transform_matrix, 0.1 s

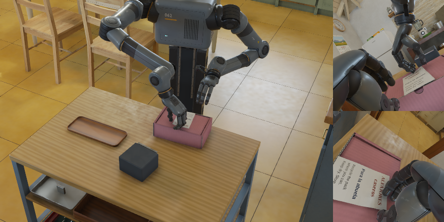R 582 79 95, -6 -14 -99, 36 92 -15, 26, tips 17 26 124, 25 68 125, 6 68 125, -14 68 121. L 432 162 116, 63 -13 -76, -77 0 -64, 22, tips 17 -27 123, 25 -66 125, 6 -66 125, -14 -66 121. Base. Camera 2045 381 1278, -78 -18 -60, -24 97 2
right matrix: -0.929 0.364 -0.057 0.582 0.369 0.920 -0.135 0.079 0.003 -0.147 -0.989 0.095; gripper: 0.026; thumb: 0.017 0.026 0.124; index: 0.025 0.068 0.125; middle: 0.006 0.068 0.125; ring: -0.014 0.068 0.121
left matrix: -0.082 -0.768 0.635 0.432 -0.991 -0.002 -0.130 0.162 0.102 -0.640 -0.762 0.116; gripper: 0.022; thumb: 0.017 -0.027 0.123; index: 0.025 -0.066 0.125; middle: 0.006 -0.066 0.125; ring: -0.014 -0.066 0.121
base: 0.000 0.000 0.000

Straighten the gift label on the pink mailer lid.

right matrix: -0.929 0.364 -0.072 0.581 0.371 0.917 -0.150 0.076 0.011 -0.166 -0.986 0.088; gripper: 0.030; thumb: 0.017 0.027 0.124; index: 0.026 0.074 0.126; middle: 0.006 0.069 0.126; ring: -0.015 0.068 0.121
left matrix: -0.082 -0.770 0.633 0.434 -0.991 -0.002 -0.131 0.162 0.102 -0.638 -0.763 0.115; gripper: 0.023; ring: -0.015 -0.066 0.121
